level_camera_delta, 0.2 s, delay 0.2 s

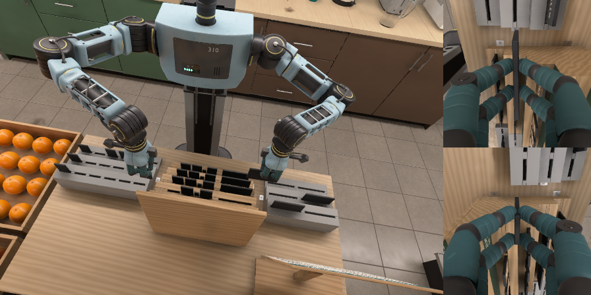R -182 693 389, -1 100 1, 14 -1 99, 0, tips 19 -8 131, 19 9 131, -19 8 131, -19 -9 131. L 222 715 409, -3 100 1, -14 1 -99, 0, tips 19 7 130, 19 -10 131, -19 -8 132, -19 8 132. Base. Camera 1754, 7 82 57, 100 -9 0

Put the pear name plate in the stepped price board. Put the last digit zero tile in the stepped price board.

R579489475500500499499t500512494i500481490m500481490r500518490 L420467436500500502499t500488494i500518491m500521488r500479488 B500500500
